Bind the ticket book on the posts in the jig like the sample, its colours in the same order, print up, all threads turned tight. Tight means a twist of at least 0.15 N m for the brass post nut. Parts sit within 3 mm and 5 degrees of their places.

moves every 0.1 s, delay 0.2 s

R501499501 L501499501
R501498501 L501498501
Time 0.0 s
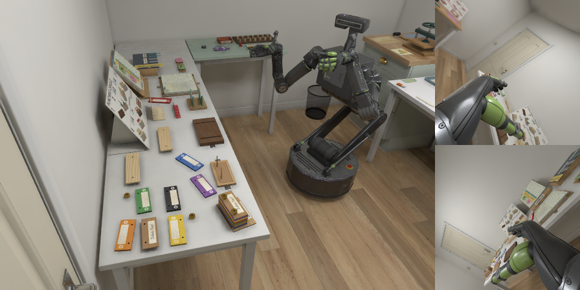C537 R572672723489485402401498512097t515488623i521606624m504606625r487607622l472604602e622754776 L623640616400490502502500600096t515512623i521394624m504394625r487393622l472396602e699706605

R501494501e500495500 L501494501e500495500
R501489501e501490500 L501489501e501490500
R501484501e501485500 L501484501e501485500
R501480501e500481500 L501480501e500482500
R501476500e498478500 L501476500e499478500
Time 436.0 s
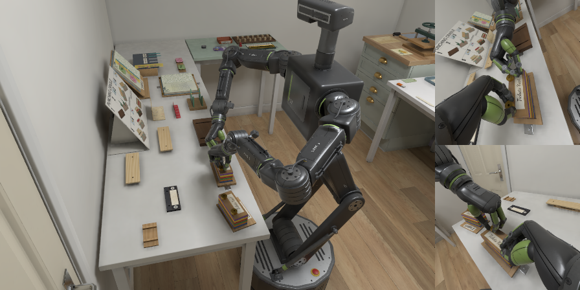C537 R509712525542570443420499440000t517540623i524550625m505539616r490541560l479540555e525646633 L509711503500600500559500419012t518469624i524445624m506440625r490457556l478458551e556654416

L499500499500507500500e498493500
L499500498500512500500t494473488i498509496
L499499498500509500500
hold
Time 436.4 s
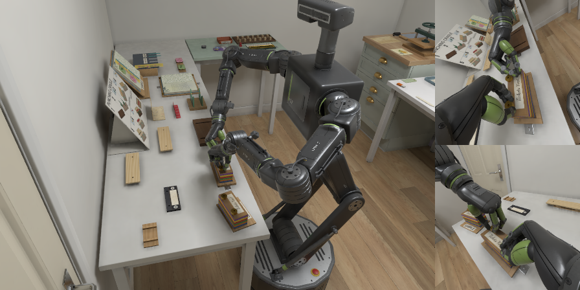C537 R509712525542570443420499440000t517540623i524550625m505539616r490541560l479540555e525646633 L509711503500600500553500415011t517468624i523445624m506440625r490457556l478458551e556653416

L498500499t493474489m500516492
hold
Lt497481493i499506498m500513494
Lt498493498i500502499m500504498
Lt500501500i500499500m499499500
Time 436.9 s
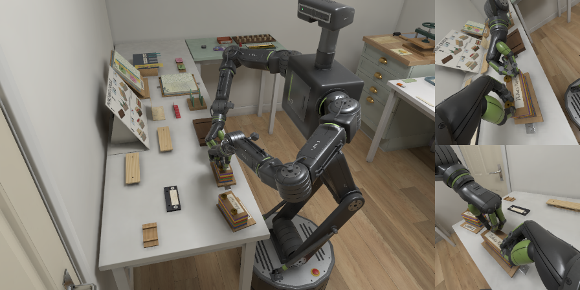C537 R509712525542570443420499440000t517540623i524550625m505539616r490541560l479540555e525646633 L509711503500600500549500413011t517468624i523445624m506439625r490457556l478458551e555652416

Lt499503500i500497500m499497500
Lt499504500i500495500m500495500
Lt497507500i501488501m501492500r500500503l500501504
Rm500511509 Lt496507500i500487501m501494500r500501504l500501503
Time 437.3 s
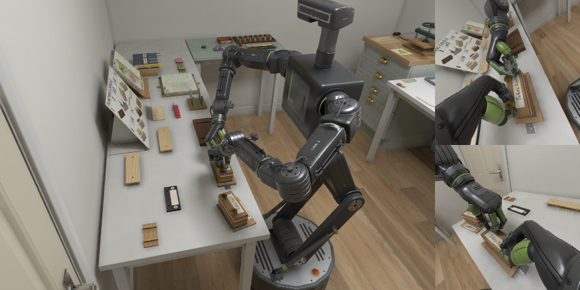C537 R509712525542570443420499440000t517540623i524550625m505539616r490541560l479540555e525646633 L509711503500600500549500413017t519471624i524442624m505437625r490457556l478458551e555652416

Lt497503500i499492501r500502507l501502506
Lt499500500i499498500l500501503
Li500501500r499499503l500500503
Lr500500502l500500502
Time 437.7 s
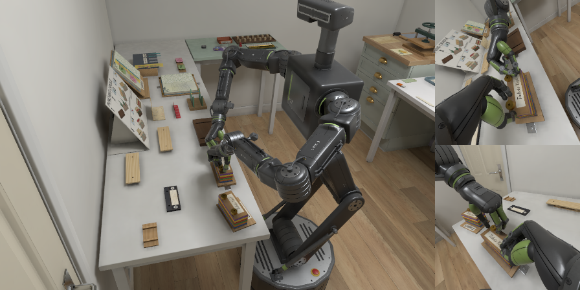C537 R509712525542570443420499440000t517540624i524550625m505539616r490541560l479540555e525646633 L508711503500600500549500413033t515477624i524429625m506430625r490459562l478460556e555652416

L501499500r500500502
hold
R504510502 L501497500r500501501l501500501
R504502502 L501489500
R503490503t500502500 L500479499t500501500i500499500
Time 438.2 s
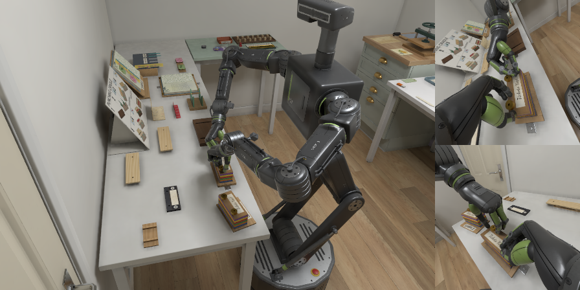C537 R509712525542570443420499440000t517540624i524550625m505539616r490541560l479540555e525646633 L509711503500600500549500413031t515476624i524430625m506430625r490459565l478461559e555652416

R501474504501501501500t500502499 L500468491500496500500
R498461506501503505500 L500463480500490500500t500503500i500497500m500498500
R492463515502508511500t500500499i500501500m500504501r500500501l500500501e524501523 L499471464500483500500
R485472525504513516500t500496501i500506501m501508501r500500504l501499503 L496483450499476500500t500503500i500496500m500496500
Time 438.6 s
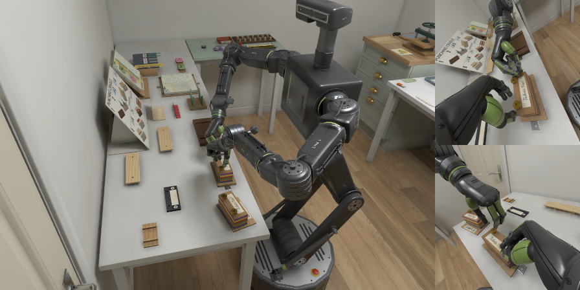C537 R509705527541572444420499440000t516540623i524550625m505549624r490541560l479540555e527644636 L508701500500600500553500415033t515477624i524429625m506430625r490460566l479461559e556648414

R480483531505515519500t500490501i500511500m501513500r500499505 L495490444499473500500i500498500
R477488533505516520500t500492501i500510500m501509500r500500504l500499504 L493491443500472501500t500504500i500497500m500496500e535490481
R478491532506516520500t500490500i500511500m500510500r500500502l500500502 L494492444500473501500
R478492532507516520500t500495500i500506500m500505500 L494491444500473502500t500504500i500496500m500496500
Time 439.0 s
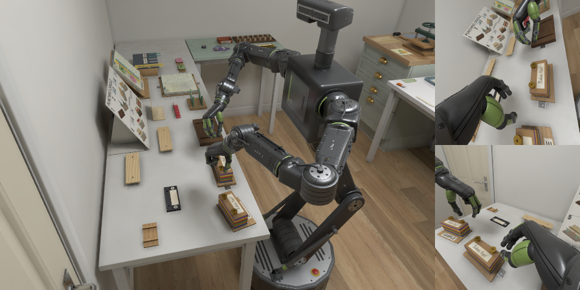C537 R499694540508583444411480458013t516533624i524559625m506561625r490540565l479539558e542645648 L505694476500600500582500443041t515481624i524425625m506425625r490460566l479461559e572641402

R478492532508516520500t500492500i500509500m500508500 L495491446501474506500
R478491531508516519500t499495500i500506500m500505500 L496492450502475510500t500503500i500497500m500497500
R478491531509516519500t499492500i500508500m500508500 L497492453502477515500
R478492531510516518500m500505500 L498493457502479518500
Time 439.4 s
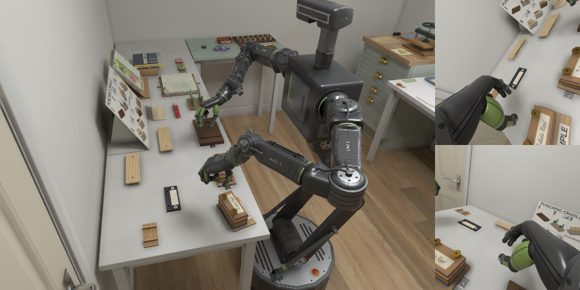C537 R488691555471586457412459476031t516524624i524570625m506570625r490540566l479539559e550645652 L501690453492600501597508479049t515485624i524421625m506421625r490460566l479461559e588640397

R476493532511516518500t500492500i500507500m500507500 L498493458500480519500
R474493534511517517500t500495500 L498493459499480519500
R471492537510517513500t500495500i500505500m500505500 L498493460497479519500
R468491540507517509500 L497493460496479519500
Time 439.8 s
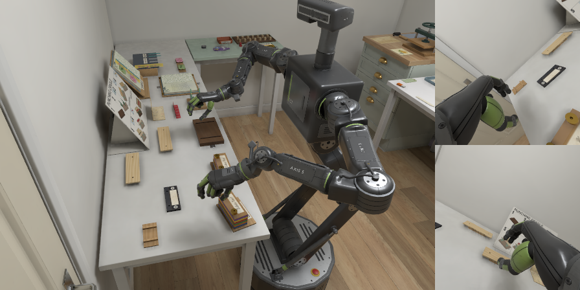C537 R479688568445581478420442486045t515517624i524576625m506577625r490540566l479539559e551646653 L499688436469595497595531505051t515486624i524421625m506420625r490460566l479461559e599640395

R466490543504516505500e499493501 L497492460495480519500
R468490543502514502500 L497492462494481518500
R473491536501511501500 L498493469494483515500
R480494527500509500500 L499495477495487511500
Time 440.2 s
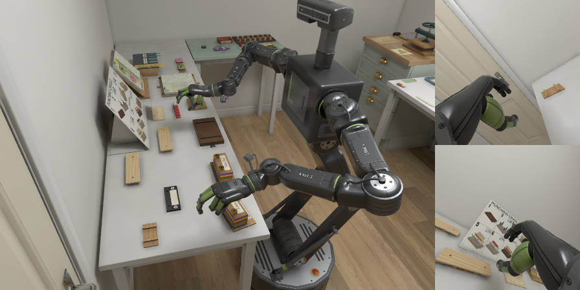C537 R464684587434575500425434500052t515514624i524580625m506580625r490540566l479539559e551646652 L497685418448583480578555529051t515486624i524420625m506420625r490460566l479461559e605642395

R489496515500505500500 L500497488497493506500
hold
hold
hold
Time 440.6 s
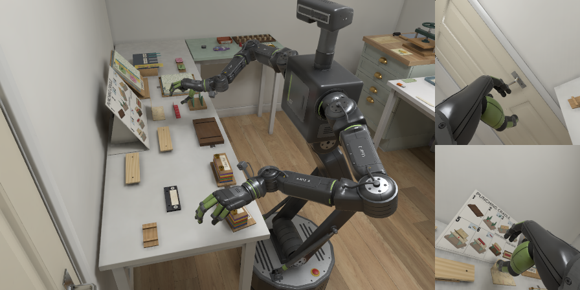C537 R457682597434575508425434507052t515514624i524580625m506580625r490540566l479539559e551645653 L496683409442574467565567537051t515486624i524420625m506420625r490460566l479461559e604644395

hold
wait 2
R500500501
hold
hold
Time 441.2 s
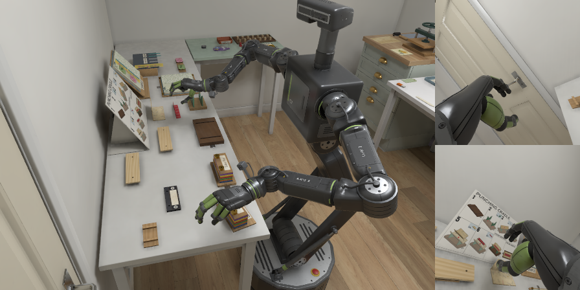C537 R457682597434575508426434507052t515514624i524580625m506580625r490540566l479539559e551645653 L496683409442574467565567536051t515486624i524420625m506420625r490460566l479461559e604644395

hold
R502501501500501501500
R503503502499501501500
hold
hold
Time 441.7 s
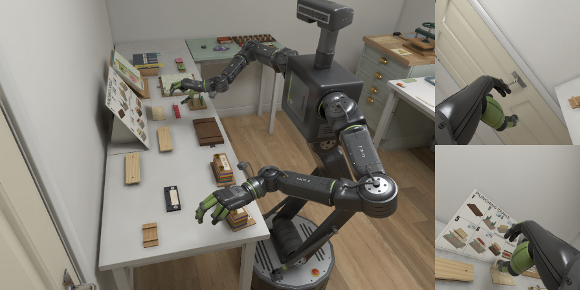C537 R457683597434574508426433508052t515514624i524580625m506580625r490540566l479539559e551645653 L496683409442574467565567536051t515486624i524420625m506420625r490460566l479461559e604644395

hold
hold
hold
hold
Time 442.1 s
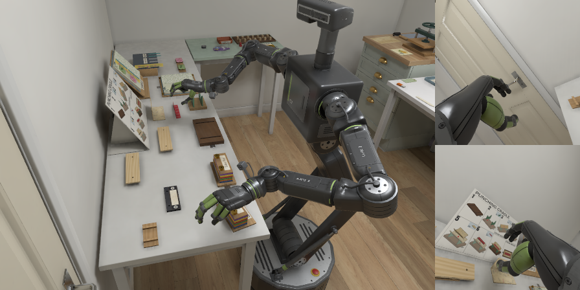C537 R457684597434574508426433508052t515514624i524580625m506580625r490540566l479539559e551645653 L496683409442574467565567536051t515486624i524420625m506420625r490460566l479461559e604644395

hold
hold
hold
hold
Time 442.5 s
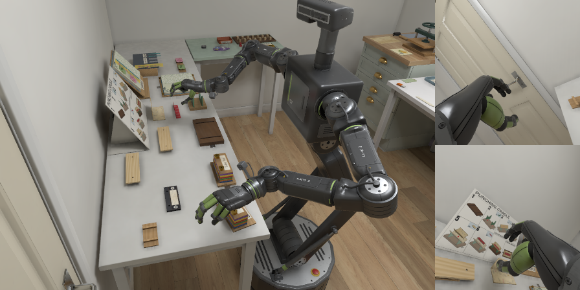C537 R457684597434574508426433508052t515514624i524580625m506580625r490540566l479539559e551645653 L496683409442574467565567536051t515486624i524420625m506420625r490460566l479461559e604644395

done
